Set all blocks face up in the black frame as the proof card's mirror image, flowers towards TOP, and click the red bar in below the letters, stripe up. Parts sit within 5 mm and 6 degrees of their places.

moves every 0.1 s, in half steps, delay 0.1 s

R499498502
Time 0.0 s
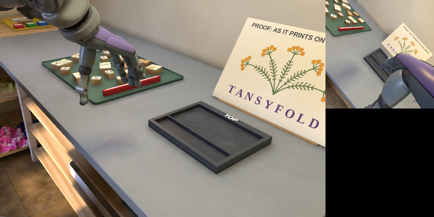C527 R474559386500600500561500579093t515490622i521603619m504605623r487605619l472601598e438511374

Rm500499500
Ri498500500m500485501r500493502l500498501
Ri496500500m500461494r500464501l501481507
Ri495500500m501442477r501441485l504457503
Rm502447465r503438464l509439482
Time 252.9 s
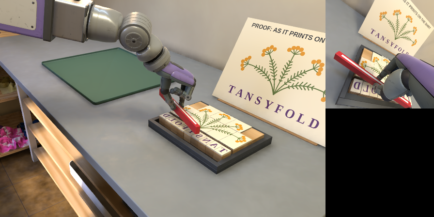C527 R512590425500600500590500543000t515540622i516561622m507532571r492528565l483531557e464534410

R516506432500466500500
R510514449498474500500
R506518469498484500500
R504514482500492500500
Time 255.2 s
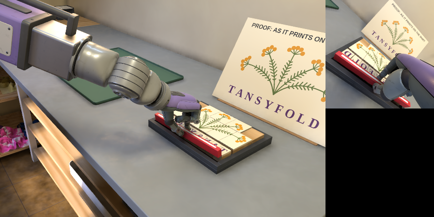C527 R514598412522597510578476558000t515540622i516561622m507532571r492528565l483531557e460548393

R494504501503500495500
R496502499504500499500
R500502500506500501500t502509496i501492498
R500500500t501502499i501497499r499500500
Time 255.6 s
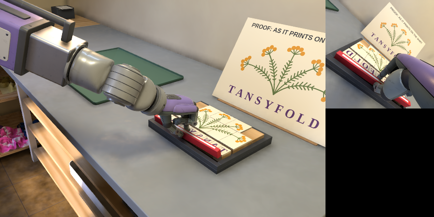C527 R513599412525596513577473557000t515541621i516563622m507532570r492529564l483531557e459550392

Rt500499500i500499500r500499500l500500501
Rt500499500i500500501l500500501
Rt500499500l501500500
Rt501499500i500501500l501500500
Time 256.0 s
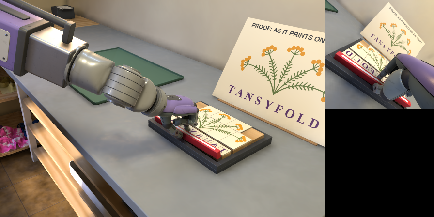C527 R513599412524596513578472557000t515539621i516564623m507532570r492528565l483531557e459550392

Rt500497500i499503500r500501500
Rt500496500i499504500
Rt500494500i500502500m500500505r500500503l500500503
Rt500494500m500501507r499499505l499500509
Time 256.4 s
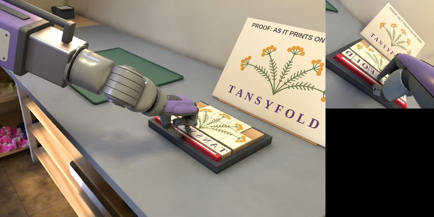C527 R513599412524596513578472557000t515535621i515567623m507532571r493528565l483531557e459550392

Ri500498500m500500509r499502509l499501507
R500498500497500504500t500501501i499500500m499504513r499503510l499502511
R504488499491498514500t500504501i500498500l500502508
R508478500485496525500i501496500
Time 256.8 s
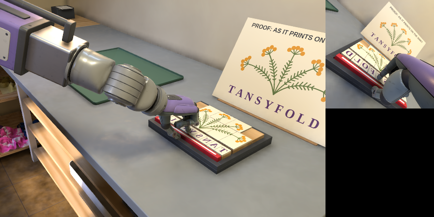C527 R513598412520597511578477558003t515533622i515566623m506535585r492531577l482532569e460548392

R507480497481496533500t500505500i501495499
R500492498479498534500t500505499i501495499
R498500498482498527500t500505500
R498502498488498518500t500504500i499503501
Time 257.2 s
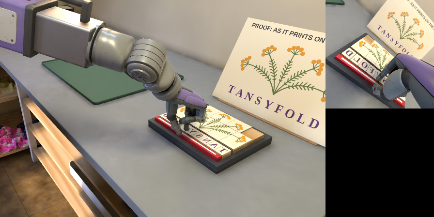C527 R513597411498600498579503561000t515538622i516560622m506536587r491531578l482532570e470540396

R500506498t500503500
R500508500t499504500
R500512500t499505500i500498500
R498514500i501496499
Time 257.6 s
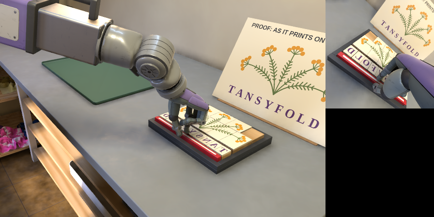C527 R513598411495600496579507561000t515540623i516562622m506537587r491531578l482532570e472540397

R498520500t500504499i501496499
R498524502i501497500
R498524500i499505501
R496528499
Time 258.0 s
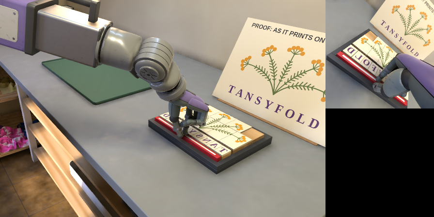C527 R514599411496600497579505561000t516541623i516557621m506537588r491531578l482532570e472541396

R496528499i499503501
R496530499i500499500
Ri500497499
Ri500496499
hold
Ri500498499
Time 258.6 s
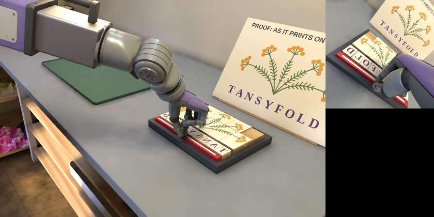C527 R514599411496600497579504561000t516541623i517556621m506537588r491531578l482532570e472541396

R495528497t499502499i500499500
R495516497t500506498i501495499m500498497r500500498l501500499
R494502499m501498496r500499496l501499497
R496488499t500506498m501498496l501499496
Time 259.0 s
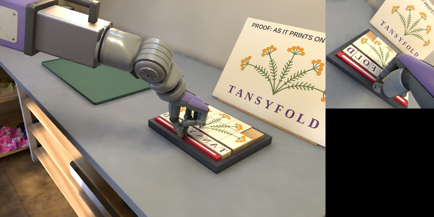C527 R513599411495600497579506561000t516542622i517555621m506537587r492531577l482532569e472541396

R498470498
R507458495t499498499i499504501m500499498l501500500
R518454489500500500500t499484500i498517502m500499500r500501502l500501502
R538448475503500496500t499474500i498525503m500499501r500501503l500501503
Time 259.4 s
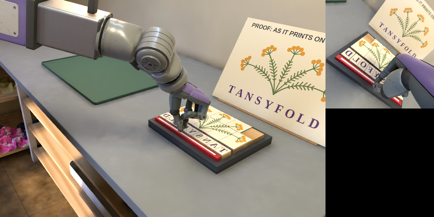C527 R515591410495600496579507561000t516539622i516558622m506537585r492530575l482531567e474535396

R557442463503500495500i498522502
R570442455505500495500l500501502
R572452456505500495500l500500502
R559470463503500495500i500501500
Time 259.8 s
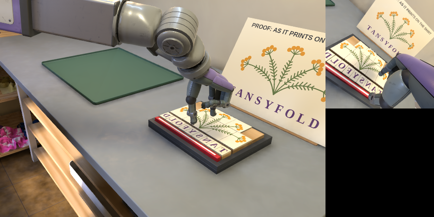C527 R529580401498600499579502561027t515516623i515580623m506536587r492531578l482532570e485527387

R535488479
R515498489
R503500496500500498500
hold
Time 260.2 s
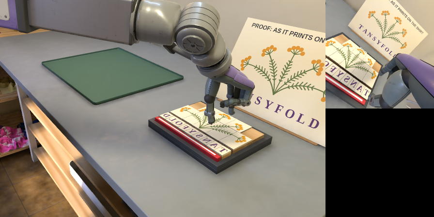C527 R534579398500600500579500561028t515515622i515580623m506536587r492531578l482532570e490526384

hold
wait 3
R498500502
hold
hold
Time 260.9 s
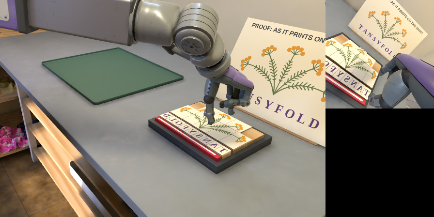C527 R533579398500600500579500561028t515515622i515580623m506536587r492531578l482532570e489526384

hold
hold
hold
hold
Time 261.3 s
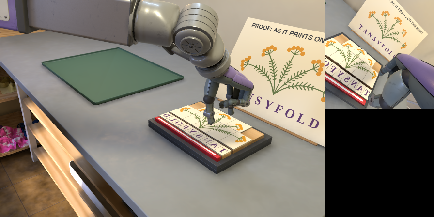C527 R533579398500600500579500561028t515515622i515580623m506536587r492531578l482532570e489526384

hold
hold
hold
hold
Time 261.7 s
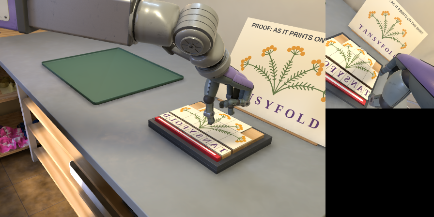C527 R533579398500600500579500561028t515515622i515580623m506536587r492531578l482532570e489526384

done
